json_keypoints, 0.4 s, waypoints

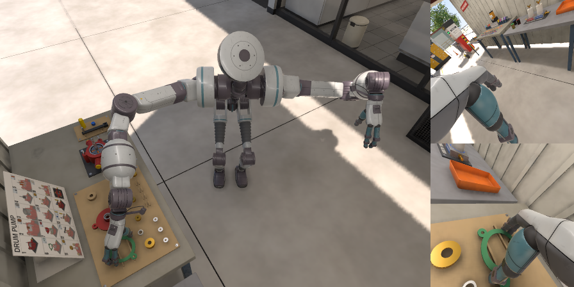R 940 -562 19, 1 -1 -100, 93 -38 2, 108, tips 21 -3 153, 34 124 155, 9 125 155. L 508 569 259, 0 0 -100, -100 0 0, 119, tips 21 14 152, 30 -130 154, 6 -130 154. Base. Camera 1401 -158 1230, -66 1 -75, 2 100 0
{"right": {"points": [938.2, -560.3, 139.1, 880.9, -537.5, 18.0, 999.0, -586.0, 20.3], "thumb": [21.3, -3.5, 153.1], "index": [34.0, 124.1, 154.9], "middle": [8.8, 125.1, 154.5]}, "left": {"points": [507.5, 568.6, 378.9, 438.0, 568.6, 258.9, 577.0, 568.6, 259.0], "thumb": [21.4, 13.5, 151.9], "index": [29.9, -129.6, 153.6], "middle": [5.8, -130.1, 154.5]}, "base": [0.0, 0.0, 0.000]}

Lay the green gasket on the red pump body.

{"right": {"points": [935.2, -561.7, 148.9, 885.2, -541.9, 27.8, 989.4, -584.6, 30.2], "thumb": [21.4, 10.9, 154.8], "index": [33.1, 117.2, 155.9], "middle": [8.6, 118.3, 155.1]}, "left": {"points": [507.8, 568.5, 378.9, 438.3, 568.5, 258.9, 577.3, 568.5, 258.9]}}
